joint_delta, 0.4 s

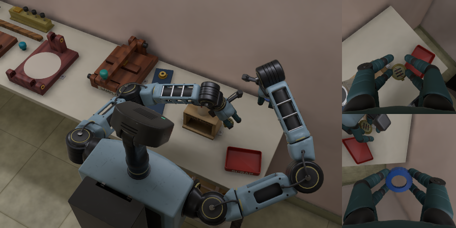R joints 112 51 -74 97 -92 103 -140, 524 -241 350, 46 -1 -89, 88 9 46, 36, tips 18 -26 131, 19 26 131, -19 28 131, -19 -28 131. L joints 80 1 -67 89 -121 89 -51, 490 -135 184, 38 -32 -87, -65 -76 0, 21, tips 19 19 131, 19 -18 131, -19 -21 131, -19 21 131. Torso joints 614. Base. Camera -400 -366 1399, 53 29 -80, 47 -88 -1

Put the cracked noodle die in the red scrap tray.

R500500500500500500500485t499512498i502481494m502479494r502521493 L442403411417448386471500t500500500i500500500m500514496r500486496
